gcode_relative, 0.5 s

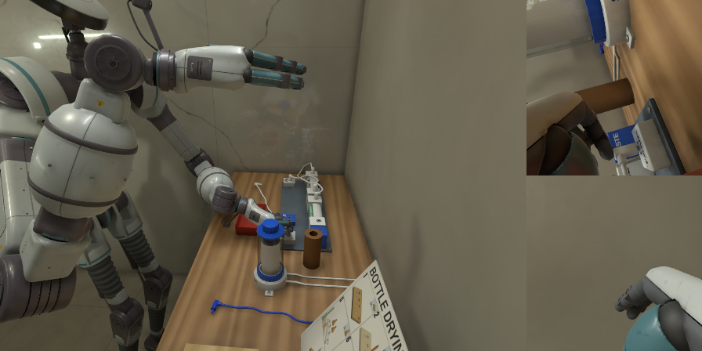R 684 -140 650, 31 93 -21, 95 -32 1, 119, tips 21 -14 152, 30 130 154, 6 130 155. L 639 201 75, 61 71 -35, -77 64 -3, 10, tips 24 -37 133, 26 -80 135, 9 -54 93. Base. Camera 901 -702 724, -33 84 -44, 93 37 -1

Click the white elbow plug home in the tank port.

T2 G91 G1 X0.5 Y0.2 Z-8.6
